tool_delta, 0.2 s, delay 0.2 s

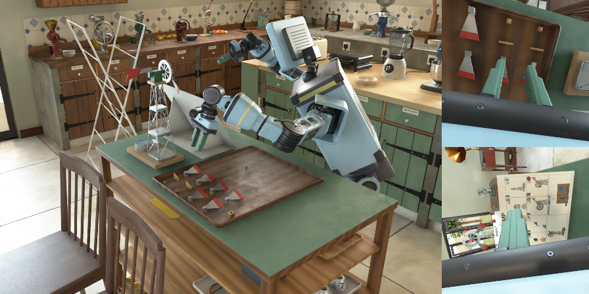R -6 470 2217, -84 44 -33, 27 85 44, 0. L -96 640 1494, -33 94 -9, -59 -13 80, 31. Base. Camera 1692, 0 40 92, 100 1 0

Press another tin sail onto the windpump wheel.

R500500500 L541418573511495501500 B500500500
